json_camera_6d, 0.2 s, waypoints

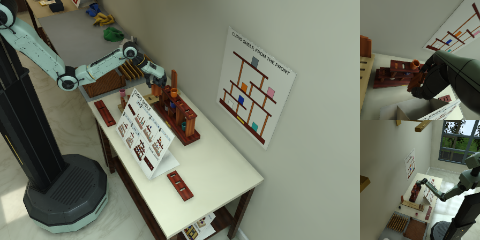R -129 -191 1626, -4 70 72, 100 4 1, 32, tips 19 21 148, 19 90 150, 8 54 75, -14 52 67. Base. Camera 2111, 4 -70 -72
{"arm": {"position": [-0.129, -0.191, 1.626], "rotation": [0.023, -0.716, 0.698, 0.999, 0.043, 0.010], "gripper": 0.032, "thumb": [0.019, 0.021, 0.148], "index": [0.019, 0.090, 0.150], "middle": [0.008, 0.054, 0.075], "ring": [-0.014, 0.052, 0.067]}, "base": [0.000, 0.000, 0.000]}

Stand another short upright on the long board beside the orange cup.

{"arm": {"position": [-0.068, -0.210, 1.592], "rotation": [-0.274, -0.699, 0.661, 0.961, -0.176, 0.212], "gripper": 0.017, "thumb": [0.021, 0.042, 0.144], "index": [0.022, 0.069, 0.146], "middle": [0.008, 0.053, 0.076], "ring": [-0.014, 0.052, 0.067]}, "base": [0.001, 0.000, -0.001]}
